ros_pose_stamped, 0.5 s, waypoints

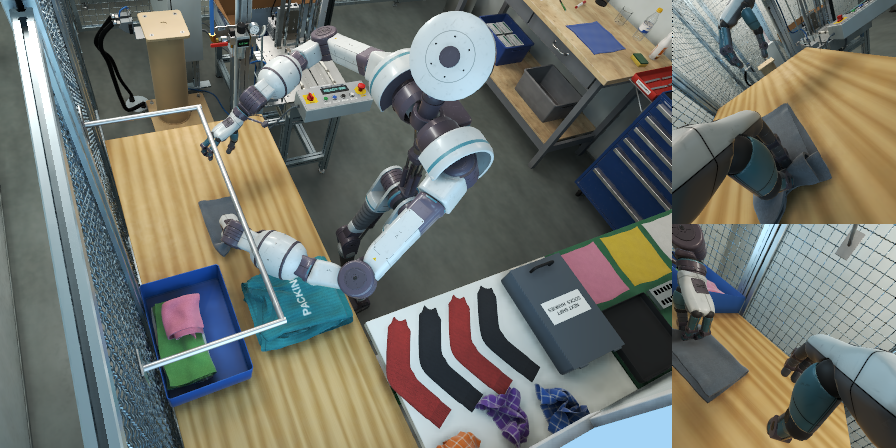R 612 -373 161, 23 7 -97, 93 28 24, 71, tips 21 13 154, 30 103 154, 5 104 155. L 656 -56 29, 0 -1 -100, -2 100 -1, 4, tips 21 -43 153, 30 -68 155, 6 -67 154. Base. Camera 949 876 1669, -36 -44 -82, -90 39 19
right_pose: {position: {x: 0.6117, y: -0.3730, z: 0.1613}, orientation: {x: 0.593, y: 0.796, z: 0.095, w: 0.071}}
right_gripper: {position: 0.0707}
right_thumb: {thumb_x: 0.0212, thumb_y: 0.0125, thumb_z: 0.1536}
right_index: {index_x: 0.0301, index_y: 0.1034, index_z: 0.1545}
right_middle: {middle_x: 0.0055, middle_y: 0.1038, middle_z: 0.1545}
left_pose: {position: {x: 0.6563, y: -0.0559, z: 0.0292}, orientation: {x: 0.009, y: -1.000, z: 0.005, w: 0.001}}
left_gripper: {position: 0.0040}
left_thumb: {thumb_x: 0.0209, thumb_y: -0.0432, thumb_z: 0.1532}
left_index: {index_x: 0.0295, index_y: -0.0679, index_z: 0.1550}
left_middle: {middle_x: 0.0060, middle_y: -0.0672, middle_z: 0.1544}
base: {forward: 0.0000, left: 0.0000, turn_left: 0.000}

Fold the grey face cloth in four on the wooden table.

right_pose: {position: {x: 0.6125, y: -0.3731, z: 0.1625}, orientation: {x: 0.593, y: 0.796, z: 0.095, w: 0.072}}
right_gripper: {position: 0.0708}
right_thumb: {thumb_x: 0.0213, thumb_y: 0.0118, thumb_z: 0.1532}
right_index: {index_x: 0.0300, index_y: 0.1033, index_z: 0.1552}
left_pose: {position: {x: 0.6506, y: -0.0618, z: 0.0893}, orientation: {x: 0.034, y: -0.999, z: 0.032, w: -0.002}}
left_gripper: {position: 0.0002}
left_thumb: {thumb_x: 0.0232, thumb_y: -0.0638, thumb_z: 0.1464}
left_index: {index_x: 0.0293, index_y: -0.0528, index_z: 0.1498}
left_middle: {middle_x: 0.0060, middle_y: -0.0598, middle_z: 0.1513}
base: {forward: 0.0000, left: 0.0001, turn_left: 0.000}
